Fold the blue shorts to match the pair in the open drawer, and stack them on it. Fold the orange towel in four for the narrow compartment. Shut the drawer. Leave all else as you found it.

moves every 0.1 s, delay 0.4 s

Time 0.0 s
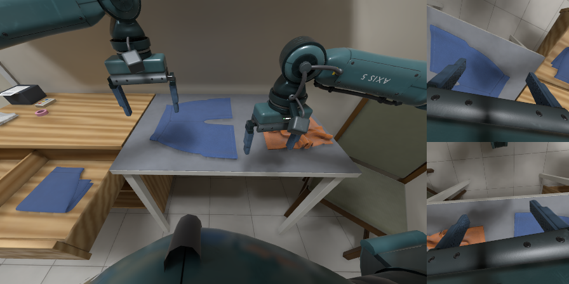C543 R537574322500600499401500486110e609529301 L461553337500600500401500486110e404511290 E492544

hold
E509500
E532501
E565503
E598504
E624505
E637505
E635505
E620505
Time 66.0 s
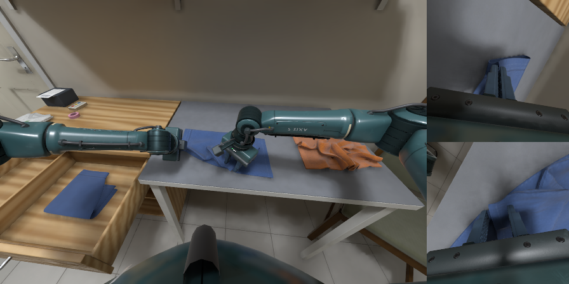C541 R516608340487598513430482569033e593542308 L468604367507571570507430571003e399540298 E497541

R499500501500500500495
R499500501
R499500501500500500495
R499500501
R499500501500500500497
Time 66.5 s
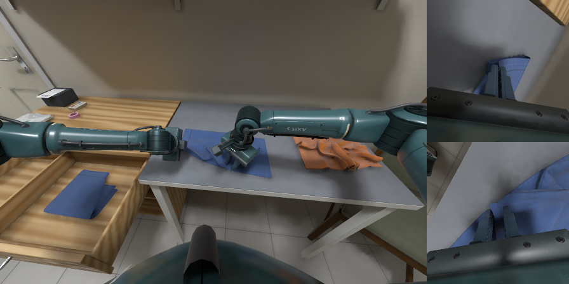C541 R516609341488598512430482569016e593542309 L468604366507571570507430571003e399540298 E497541

R499500501
R499501501
R499501502
hold
hold
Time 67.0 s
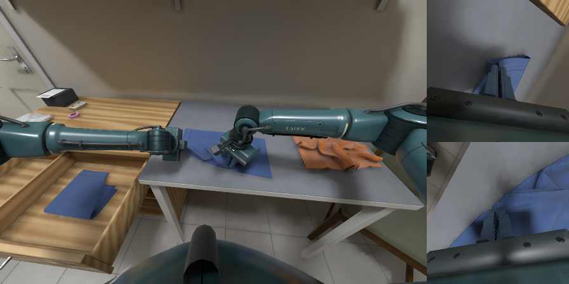C541 R515608341488598512430482569006e592542309 L468604367507571570507430571003e399540298 E497541

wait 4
R500499500
R500496500501499501500
R501492499501498501500
R502489498502497502495
R503487498502496502500
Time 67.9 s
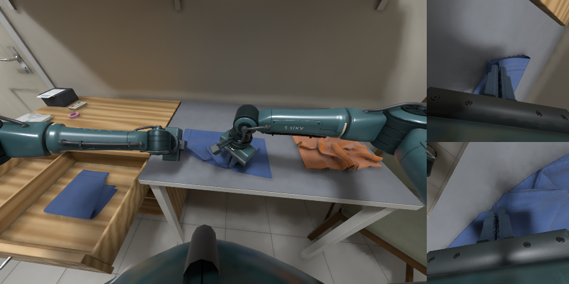C541 R515608342488598512430483569005e591542309 L468604367507571570507430571003e399540298 E497541

R504488497502495502500
R505490497502494503500
R505492497502494503500
R507494497503493503500
R509495496503492504500
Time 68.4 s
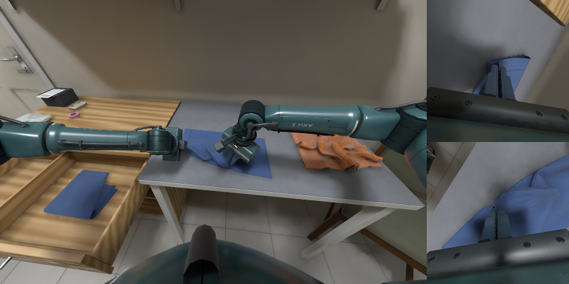C541 R516603341484598514427479565002e594541308 L468604366507571570507430571003e399540298 E497541

R512496496502491505500
R514496496502490505500
R515497495503489505500
R517497494503489505500
R518498494502488505500
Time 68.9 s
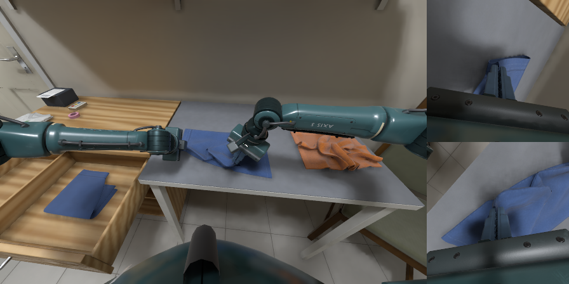C541 R520599339475596516421470554002e602540303 L468604366507571570507430571003e399540298 E497541

R517498495502488505500
R514499496502491504500
R509500497502494503500
R504500499
R501500500
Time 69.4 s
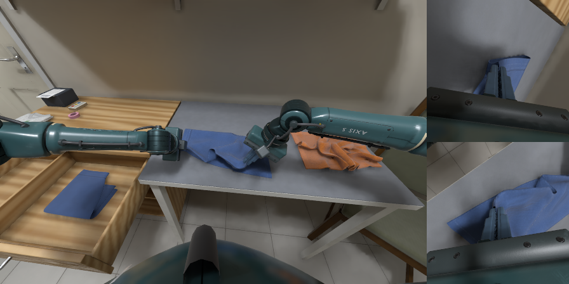C541 R529598336463592514415460535002e614542293 L468604367507571570507430571003e399540298 E497541

hold
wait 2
R503500500500499501500
R506500500500497502500
R509501500501496503500
R511502501501496504500
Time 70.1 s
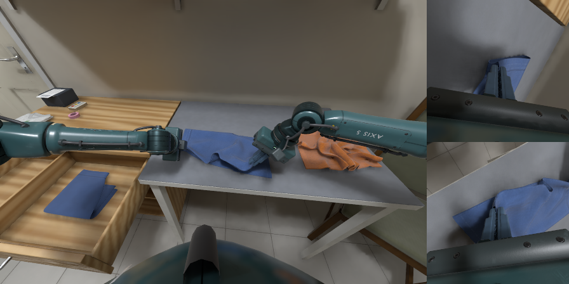C541 R532597335459590513414457528002e618543287 L468604366507571570507430571003e399540298 E497541

R512503501501496504500
R512505500501495504500
R511505500501495504500
R511505500501495505500
R511506500501495505500
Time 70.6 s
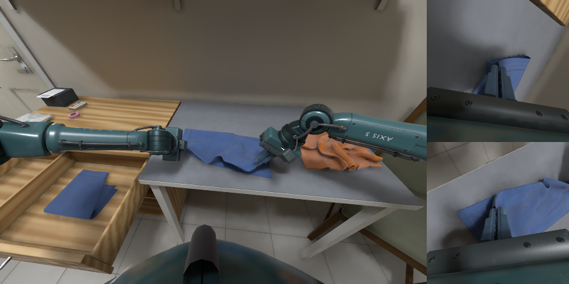C541 R536598335454588512415453523002e621544284 L468604366507571570507430571003e399540298 E497541

R511508500501495504500
R510509500501495504500
R509510499500496504500
R507509499500497504500
R505507499500497503500
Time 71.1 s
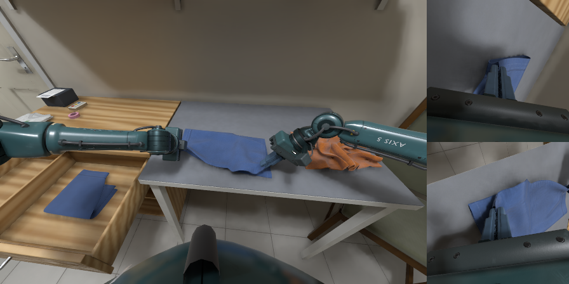C541 R542601335445583509418445514002e625546278 L468604366507571570507430571003e399540298 E497541

hold
R501501500
hold
hold
hold
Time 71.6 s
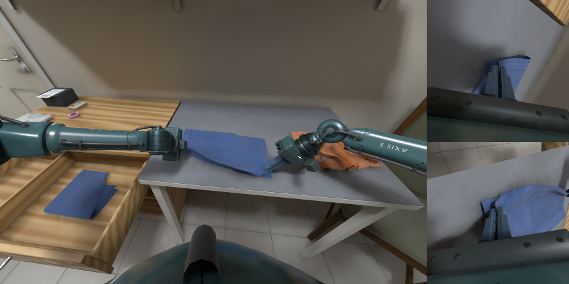C541 R546605335440579506421439508002e626548274 L468604366507571570507430571003e399540298 E497541

hold
R500499500500500500512 L500499500500500500512
R500499500500500500522 L500499500500500500521
R501498500 L500497500
R501496500 L500496499
R502495500 L500496497
R503494499 L499495496
R506492499 L499493494
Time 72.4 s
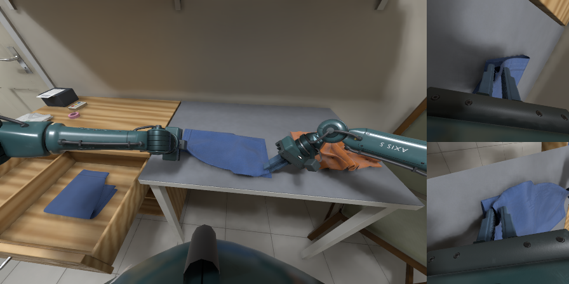C541 R546605335440580506421439508017e626548274 L468604366507571570507430571019e399540298 E497541

R508489499 L499491491
R509488499 L499489489
R509487499 L498488488
R507490500501501498500 L494491490498497498500
R504494501501501496505 L490494493495494495504
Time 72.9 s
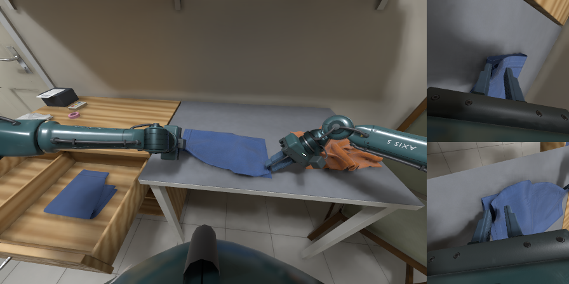C541 R549602335440580506421439508024e627547273 L467601364507571570507430571024e398539297 E497541

R503495502501501494500 L485493493493491493500
R503493503502502492507 L480490492491489492503
R504491504503502491500 L478489491490488491500
R504490505503502491503 L478489491491487491503
R503490505503502492500 L478489492491486492500
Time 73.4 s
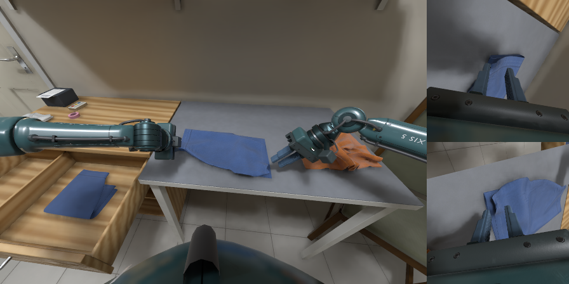C541 R552596335443582507419443508029e628545271 L464596359506574567499433574028e394536294 E497541

R502490505503502492503 L479488493490486492504
R503489506503502491500 L480488493491487492500
R503488507503502491503 L480488493491486493504
R502487507503502492500 L480487494491486493500
R502487507503502492503e495489509 L480487495491486493504e496498493
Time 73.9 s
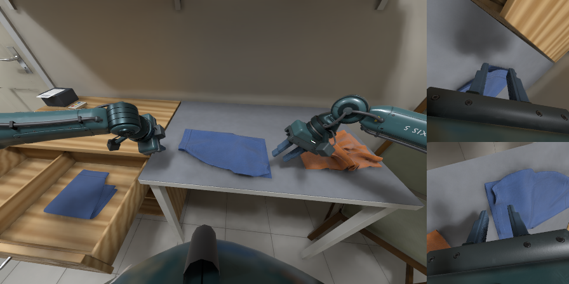C541 R554591337457589514411456508039e627542273 L452590354505584555471449581037e386533286 E497541

R500486508504501492500 L480487496492486494500e496492492
R498485510504501491500 L481487496491485495506
R496484511503501492500 L481486496491485496500
R495483512504501492504 L481485496491485496505
R494482513504501492500 L482485496491485496500
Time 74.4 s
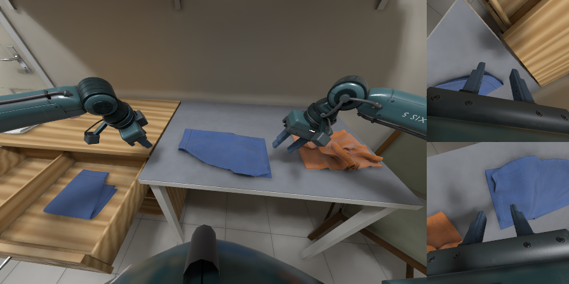C541 R555584341472594520405470510045e625538277 L442582351505591541444468577046e381531280 E497541

R493482513504501492500 L483485497491485497503
R494486511503501493500 L486488498493487498500
R496490508502501495500 L490492498495491499500
R498494504 L495496499497495500500
L499498500
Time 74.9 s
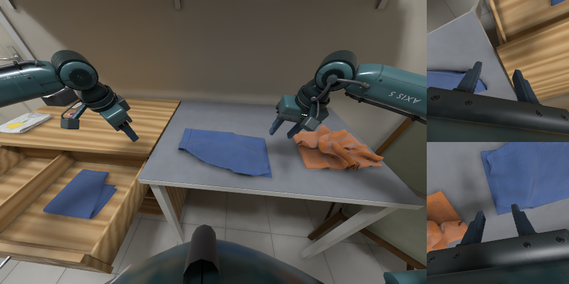C541 R553575348487595527402484509049e619533286 L431574348503597526423486562060e380527277 E497541

hold
hold
hold
hold
R500501500
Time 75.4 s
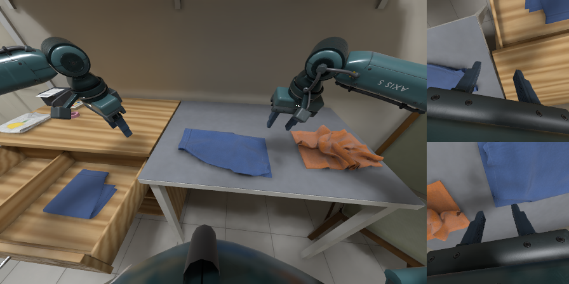C541 R551571350493595530401490510049e615530290 L428571348502598520416491553060e381525278 E497541

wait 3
B504501495
B515505481
B529509464
R500502502500500500500 B538512453
B537512454
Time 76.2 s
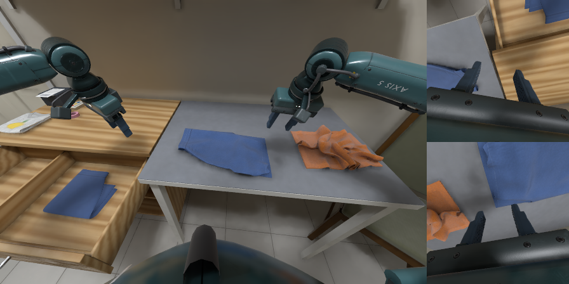C541 R551571350493595530401490510049e615530290 L428571348502598520416491553060e381525278 E497541

L500500500 B527509466
B512504484
hold
hold
hold
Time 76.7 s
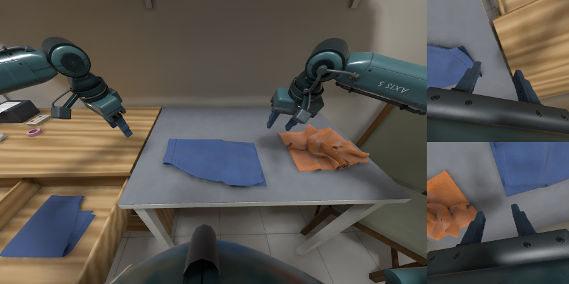C541 R551571350493595530401490510049e615530290 L428571347502598520416491553060e381525274 E497541

hold
hold
hold
R496500500 L497500498500501500500
R491500501500499499500 L494500497499502500500
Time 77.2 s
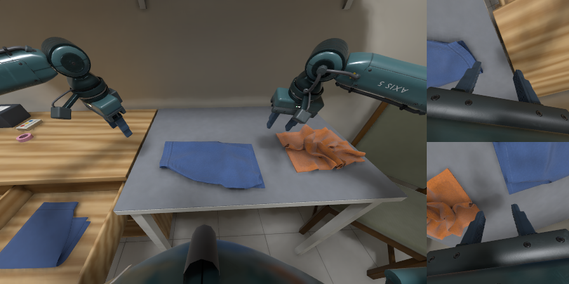C541 R551571350493595530401490510049e615530290 L428571348502598520416491553060e381525278 E497541

R482500502501498499500 L489499494499504501500
R475501503501498498500 L486499492499505501500
R469501503501497498500 L483498490499506501500
R464501503501497498500 L481498489498507502500
R460502503501497498500 L481499489498507502500
R459503503501496497500 L482499489498506501500
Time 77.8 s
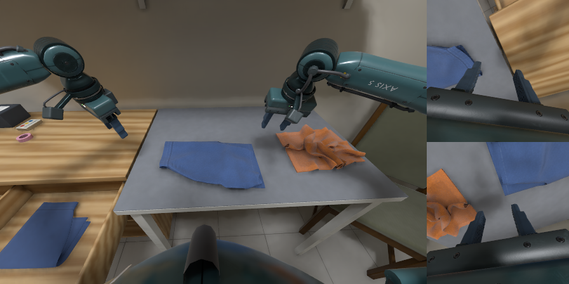C541 R546571351494595531401491508049e613530293 L424571346502598519418491557060e379526276 E497541

R458504503502496497500 L481499489498506501500
R459505503502497497500 L481498489498507502500
R460505503501497498500 L482499489498507502500
R460505503501497498497e463495514 L482499489498506501500
R460506503501498497500 L481499489498506501500
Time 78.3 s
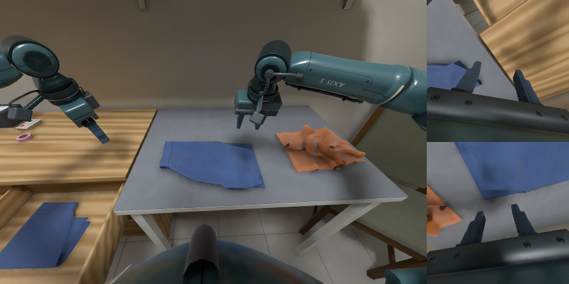C541 R525573352497595532400496502049e598528304 L415570340501599515426491566060e375528269 E497541

R461506502501498497500 L481498490499507502500
R462508502501498498500 L482498490499506502500
R462507502501499498500 L484499491498505501500
R462508502500499498500 L488499493498504501500
R463509501500499498500 L492500496499503501500
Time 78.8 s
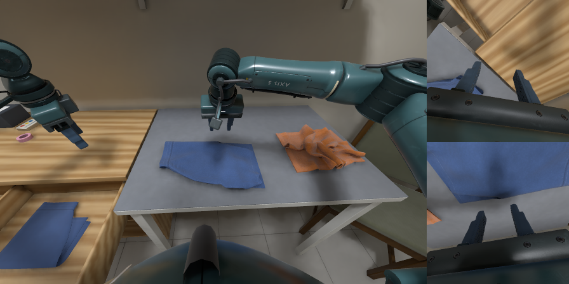C541 R503576354500594534400501497046e578526313 L404569334501599512435491575060e371529262 E497541

R464511501500499498500 L496500498
R464513501501499498500
R464516501501499498500
R465519501501500498500
R467521501500500498500
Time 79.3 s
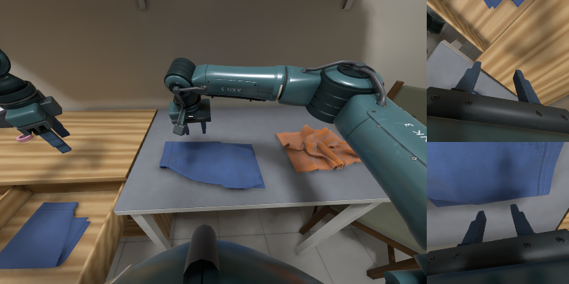C541 R483580354504594534400506495046e556528316 L398569330499599510441491581060e369531257 E497541

R469522501500500498500
R474520501
R478516500501500499500
R485512500
R490507500
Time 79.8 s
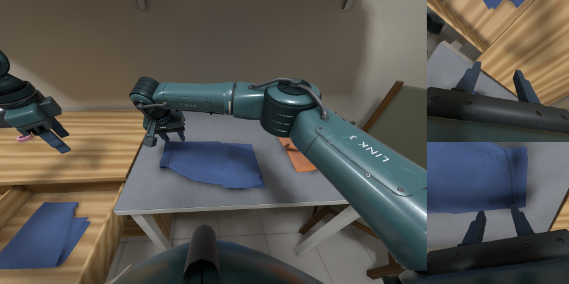C541 R464590355508594534401510494046e533533313 L397569330499599510441491581060e369531257 E497541

R496503501500500500500
R499501500
hold
hold
hold
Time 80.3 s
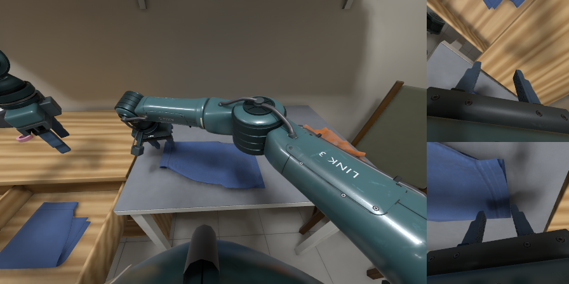C541 R455597355509593535401512495046e519538307 L397569330499599510441491581060e369531257 E497541

hold
R499499500 L500500499
hold
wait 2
R499503500
R499506500e498510499 Le500501500
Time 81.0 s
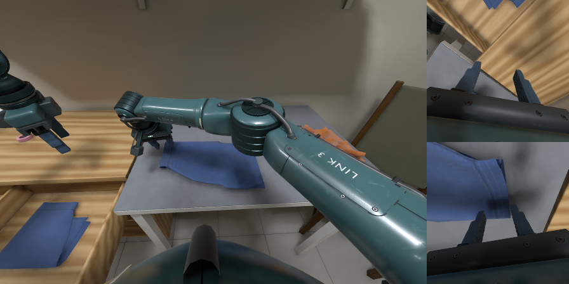C541 R455597355509593535401512495046e519539307 L397569330499600510441491581060e369531257 E497541

R499507500e500517499
R500506501e501518499 L500500500
Re501511499
hold
L500499500
hold
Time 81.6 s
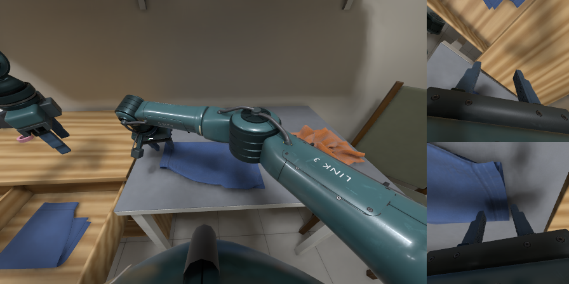C541 R454600355509593535401512494046e518543307 L398570330499599510441491581060e369532256 E497541

hold
R499502500501500500500
R499503501503500500500
R499505501504499500500
R500506502504499500500
R500507501504500500500
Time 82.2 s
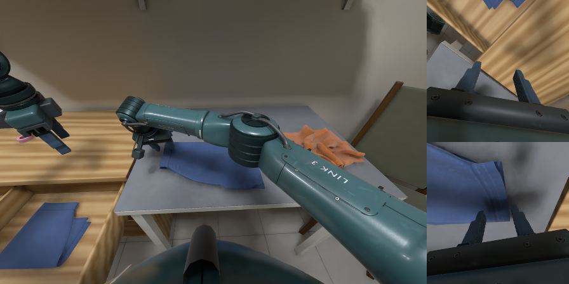C541 R454600355509593535401512495046e518546306 L397569330499599510441491581060e369531256 E497541

R500507502505500501500
R499506502505499501500
R500506502504499500500
R499505501504500500500
R499505501503500500500
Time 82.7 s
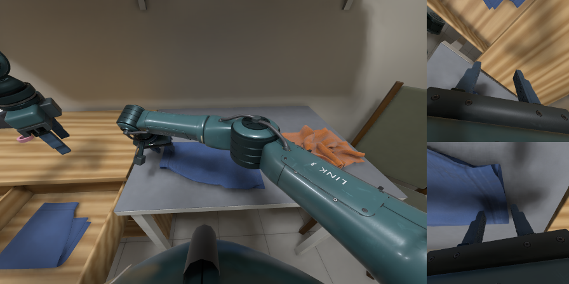C541 R454604356509590542401512495046e519547307 L397569330499599510441491581060e369531256 E497541

hold
hold
hold
R500501500
R500503500
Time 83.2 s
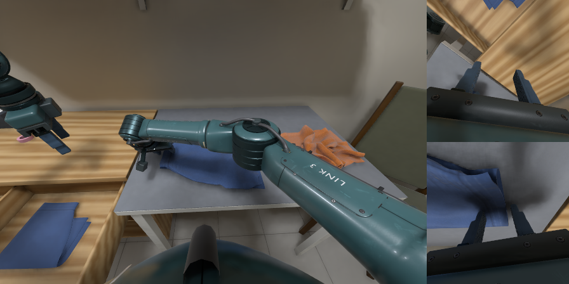C541 R454606357508587548401512495046e520549307 L397569330499599510441491581060e369531256 E497541

R500504500
R500504500
R500504500
R500504500
hold
R500503500500500500500
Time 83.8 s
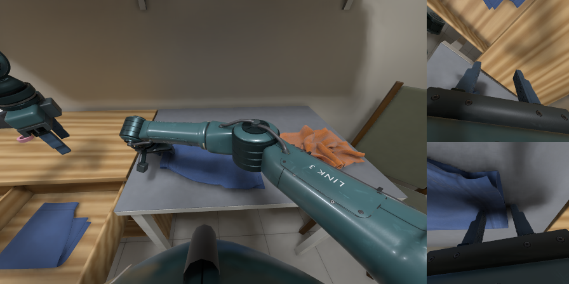C541 R454608357508587548401512495046e520550307 L397569330499599510441491581060e369531256 E497541

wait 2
R502503500500500499496
R503503500500500499491
R504502500500500498500
R505502500501500498494
R505502501501500497500
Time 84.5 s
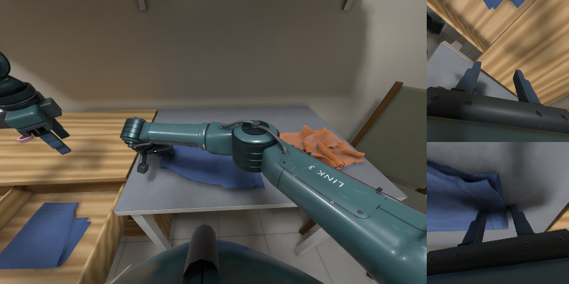C541 R453608357508587549401512495045e520550307 L397569330499599510441491581060e369531257 E497541

R504502501501500497494
R505502501501501496500
R504502501501500496494
R505502501502500495500
R503502500502500495495
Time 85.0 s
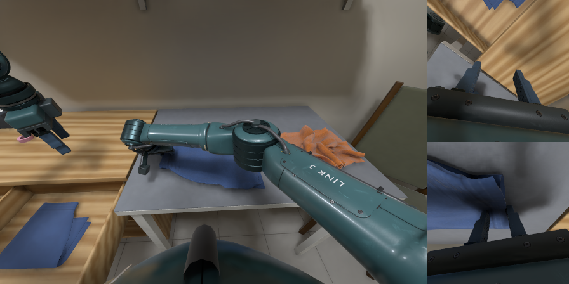C541 R455608356509586550401514494031e521550307 L397569330499599510441491581060e369531256 E497541

R503502500502499495500e497515497
R504502500502499495495e499528495 Le500499499
R505503501502500496500e501523495
R505503501
R504503501500501498500
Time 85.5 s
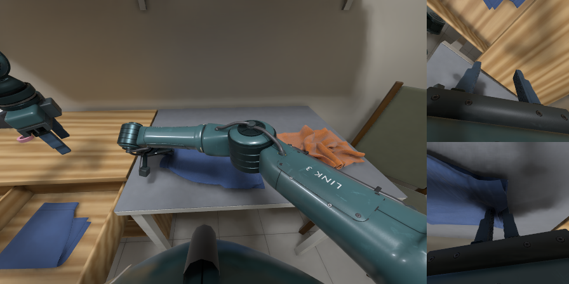C541 R456608357516583554403522495017e519549306 L397569330499599510441491581060e369531257 E497541

hold
hold
R503503501500501500495
hold
hold
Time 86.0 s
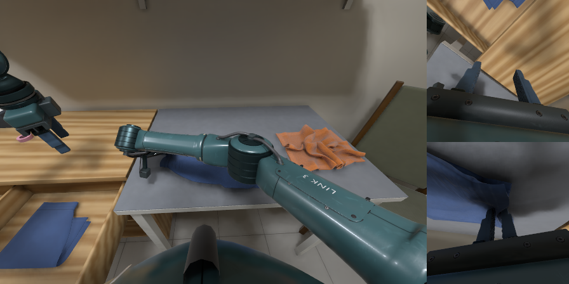C541 R457607356519581556404527494013e518557305 L397569330499599510441491581060e369530256 E497541

R503503501499500499504
hold
R503503501499501500506
R503504501500501500490
hold
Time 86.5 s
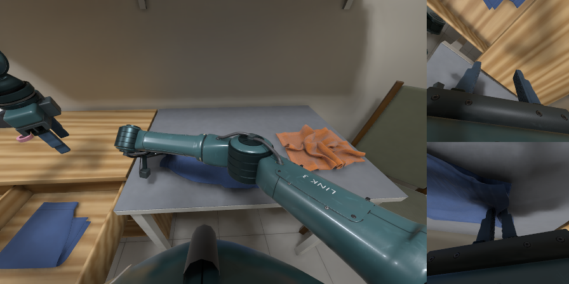C541 R457607356519581556404527495013e518557305 L397569330499599510441491581060e369530256 E497541

hold
R503505502
hold
hold
R503502502
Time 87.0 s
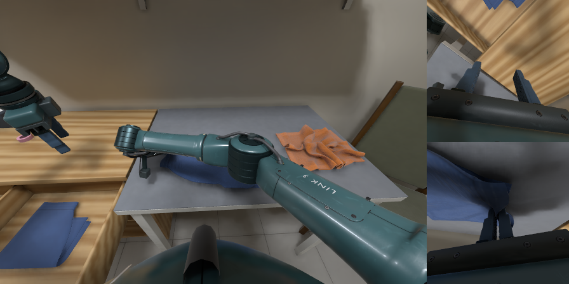C541 R457607356519580556404527495006e519556305 L397569330499599510441491581060e369530257 E497541

R504497502498501501500
R504491501498500504500
R503486501499500505500
R504480501499500505500
R505478500499500506500
R506479500499501506500
R507479501498501506500
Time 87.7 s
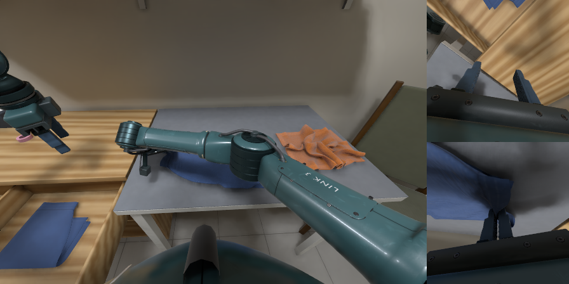C541 R458605357517582555403524495005e521555306 L397569330499599510441491581060e369530256 E497541

R508479500498500506500
R510480501499500506500
R511481501499500506500e519500506
R512481501499500506500
R513483501499500506500
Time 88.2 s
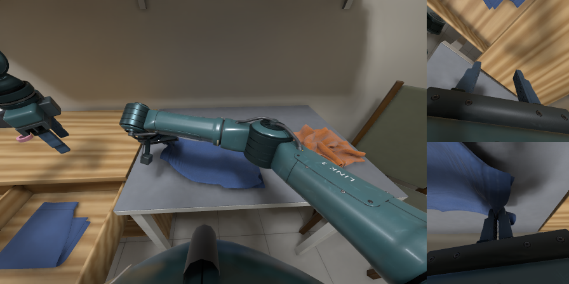C541 R461594357509584553401514495005e529551311 L397569330499599510441491581060e369530256 E497541

R514483501499500507500
R514485500498500507500
R514486500498500506500
R511490501499500504500
R507494501500500503500
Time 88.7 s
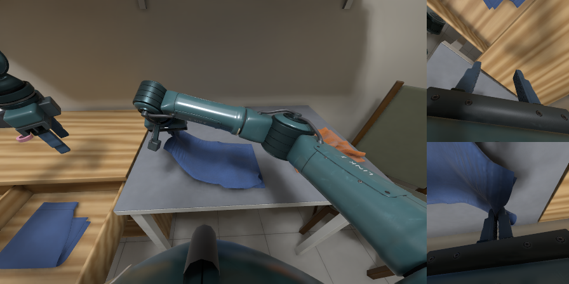C541 R467583357499586551400502495005e540550314 L397569330499599510441491581060e369530256 E497541

hold
hold
R500500500
hold
R500499500500500501500
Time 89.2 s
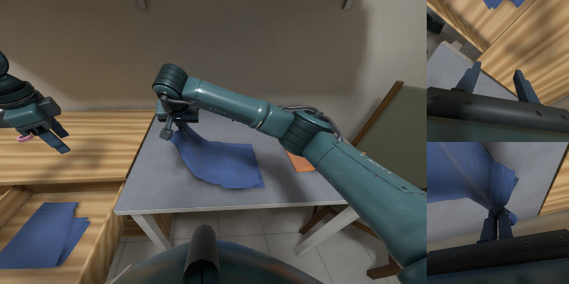C541 R473577358491586549400492495005e549550316 L397569330499599510441491581060e369530256 E497541

R501498500
R503498500499500502500
R507495500499500503500
R510493500499500504500
R514492501499500505500
R516491501499500506500
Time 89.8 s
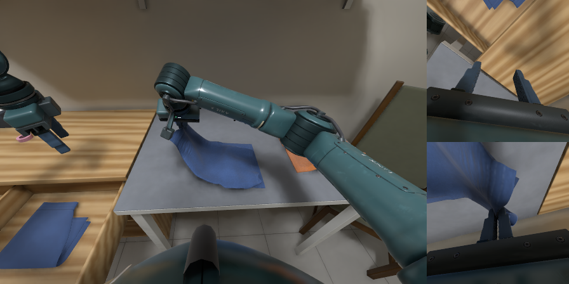C541 R474576358490586549401491495005e550550316 L397569330499599510441491581060e369530256 E497541

R520490501499500507500
R522489501499500508500
R523490501498500509500e527509496
R524492501498500509500e528512494
R525494501499500508500
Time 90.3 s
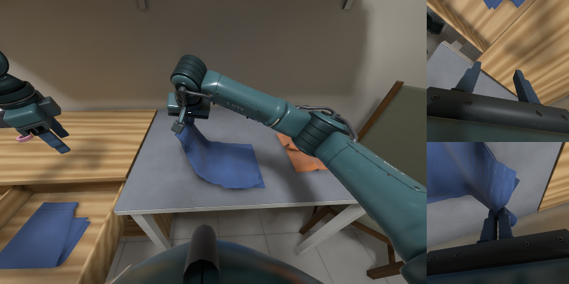C541 R480573358483586548402483495005e558550316 L397569330499599510441491581060e369530256 E497541

R525494501499500508500
R525495502499500508500
R526497501499500508500
R526499501499499508500
R526501501499499507500
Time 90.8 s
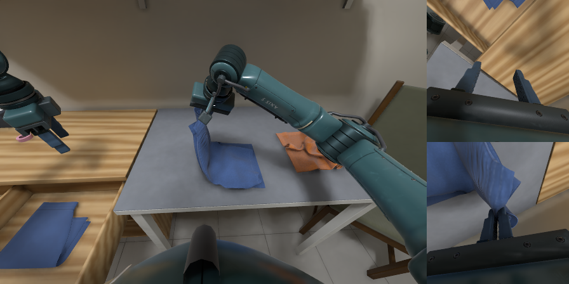C541 R493568359470584546405468495005e574555314 L397568330499599510441492581060e369530256 E497541

R526503502499500507500
R526504502500500507500
R525505501500500507500
R525506501499500506500
R524509501499500506500
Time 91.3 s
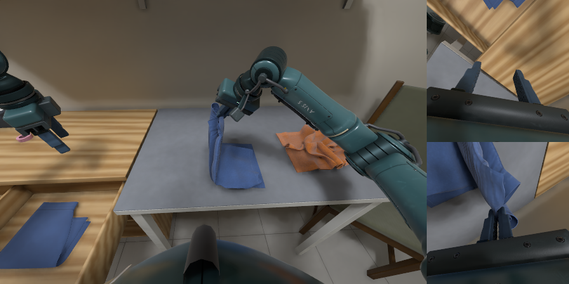C541 R507566359458579544411455495005e589559307 L397568330499599510441491581060e369530256 E497541

R524510501499500507500
R523511501499499507500
R522513501499499507500e515511480
R520515501499500507500
R520516501499500506500
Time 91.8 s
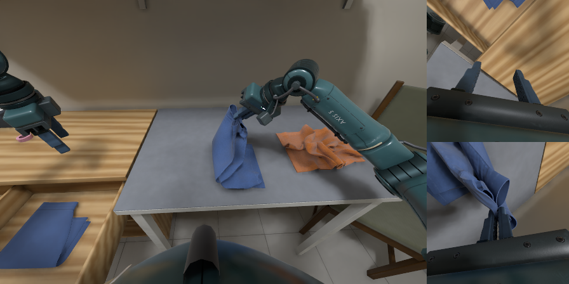C541 R519569360449574543416445496005e603564298 L397568330499599510441491581060e369530256 E497541

R519516501499500506500
R517518501500500505500
R515519501500500503500
R515520501499499502500
R513521501
